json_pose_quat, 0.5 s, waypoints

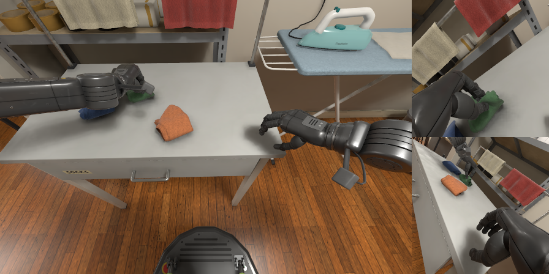R 409 -184 878, 28 27 -92, 65 65 39, 40, tips 15 19 125, 21 74 125, 4 75 125, -13 75 122, -27 77 109. L 624 227 883, 43 1 -90, -90 -1 -43, 1, tips 17 -37 125, 22 -53 126, 8 -53 128, -13 -47 122, -27 -49 109. Base. Head 0 46. Camera 153 -1 1253, 57 0 -82, 0 -100 0
{"right": {"position": [0.409, -0.184, 0.878], "rotation": [0.077, 0.373, 0.906, 0.183], "gripper": 0.040, "thumb": [0.015, 0.019, 0.125], "index": [0.021, 0.074, 0.125], "middle": [0.004, 0.075, 0.125], "ring": [-0.013, 0.075, 0.122], "little": [-0.027, 0.077, 0.109]}, "left": {"position": [0.624, 0.227, 0.883], "rotation": [0.155, -0.695, 0.685, -0.153], "gripper": 0.001, "thumb": [0.017, -0.037, 0.125], "index": [0.022, -0.053, 0.126], "middle": [0.008, -0.053, 0.128], "ring": [-0.013, -0.047, 0.122], "little": [-0.027, -0.049, 0.109]}, "base": [0.000, 0.000, 0.000], "head": [-0.001, 0.797]}

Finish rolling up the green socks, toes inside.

{"right": {"thumb": [0.015, 0.020, 0.124], "index": [0.021, 0.075, 0.125], "ring": [-0.012, 0.075, 0.121]}, "left": {"position": [0.606, 0.218, 0.854], "rotation": [0.163, -0.658, 0.714, -0.175], "gripper": 0.000, "thumb": [0.020, -0.076, 0.106], "index": [0.019, -0.032, 0.116], "middle": [0.005, -0.038, 0.119]}}
